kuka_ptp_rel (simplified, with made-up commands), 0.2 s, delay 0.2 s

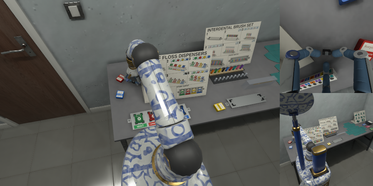R joints -11 64 -6 71 8 45 -24, 630 72 12, 1 -1 -100, 89 46 0, 33, tips 0 -25 133, 22 13 133, -21 12 132. Torso joints 567. Base. Head -10 57. Camera 10 139 798, 54 -10 -83, -17 -98 0

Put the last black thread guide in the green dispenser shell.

PTP_REL {A1 0.00, A2 0.03, A3 0.00, A4 -0.05, A5 0.00, A6 0.03, A7 0.00}
GRIP(18.8)
SET_thumb({thumb_x 0.0, thumb_y 2.6, thumb_z 0.0})
SET_index({index_x -3.1, index_y -1.8, index_z 0.1})
SET_middle({middle_x 2.4, middle_y -1.2, middle_z 0.1})
